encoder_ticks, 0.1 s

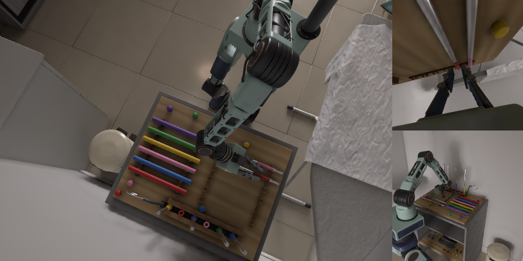R joints -26 54 -20 103 79 68 27, 458 294 65, -18 74 -65, -97 -23 0, 23. Torso joints 395. Base. Camera 647 159 1100, -17 -14 -97, -60 80 -1
1757,2658,1824,3219,2949,2821,2360,23,395,0,0,2048

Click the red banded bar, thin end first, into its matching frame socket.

1760,2683,1827,3211,2962,2817,2343,23,395,0,0,2048
